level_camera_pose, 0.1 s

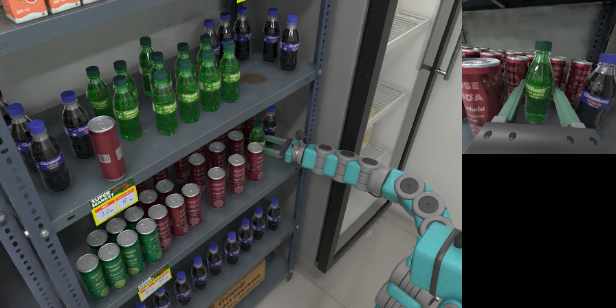R 76 860 1092, -90 0 43, 43 0 90, 51. Camera 1718, -1 64 77, 100 1 0
R519715523410500543543500590051

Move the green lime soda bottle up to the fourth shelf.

R525711521410500543543500590041
